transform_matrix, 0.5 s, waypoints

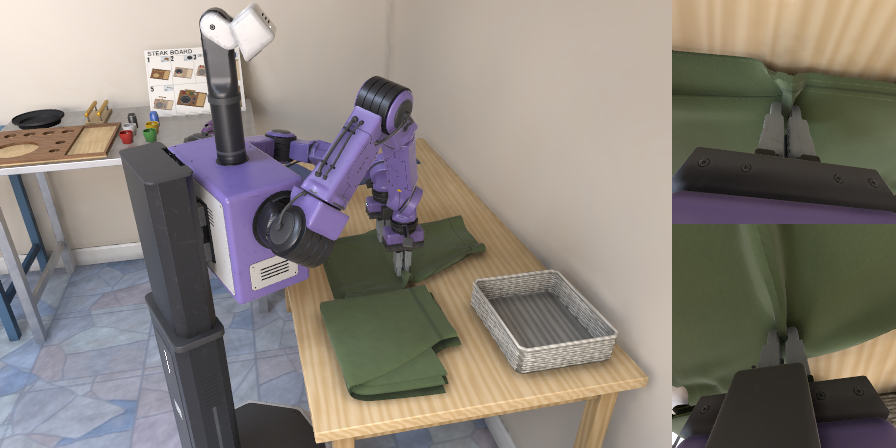R 427 -118 20, 1 0 -100, 92 -39 0, 10. L 495 46 18, 1 0 -100, 92 -39 0, 9. Base. Camera -351 -1013 815, 47 73 -49, 83 -55 -2
right matrix: 0.386 0.923 0.006 0.427 0.923 -0.386 0.003 -0.118 0.005 0.004 -1.000 0.020; gripper: 0.010
left matrix: 0.393 0.920 0.005 0.495 0.920 -0.393 0.000 0.046 0.002 0.005 -1.000 0.018; gripper: 0.009
base: 0.000 0.000 0.000

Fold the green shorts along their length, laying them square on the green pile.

right matrix: 0.386 0.922 0.008 0.432 0.922 -0.386 -0.010 -0.109 -0.006 0.011 -1.000 0.084; gripper: 0.006
left matrix: 0.385 0.923 0.009 0.501 0.923 -0.385 -0.004 0.055 0.000 0.009 -1.000 0.083; gripper: 0.006
